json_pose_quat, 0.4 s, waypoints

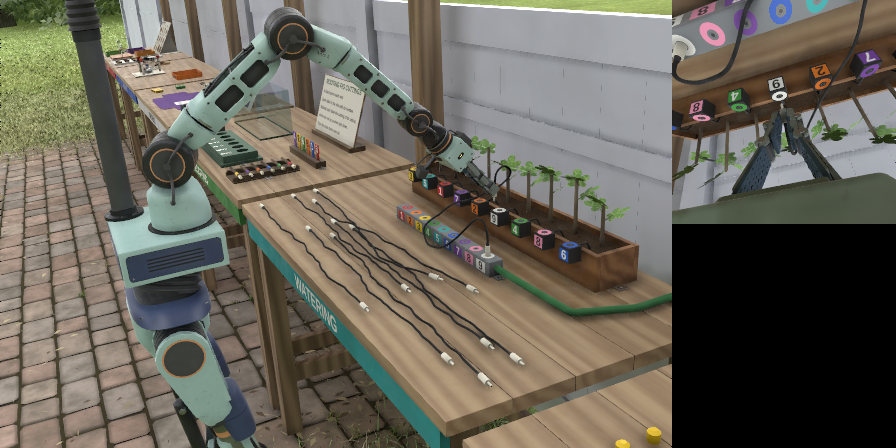R 763 -85 1023, 69 0 -72, 0 100 1, 10. Base. Camera -160 -1485 1595, 32 87 -36, 92 -38 -9
{"arm": {"position": [0.763, -0.085, 1.023], "rotation": [0.373, 0.003, 0.928, 0.003], "gripper": 0.010}, "base": [0.000, 0.000, 0.000]}

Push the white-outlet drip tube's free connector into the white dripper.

{"arm": {"position": [0.775, -0.089, 1.010], "rotation": [0.377, 0.000, 0.926, 0.000], "gripper": 0.000}}
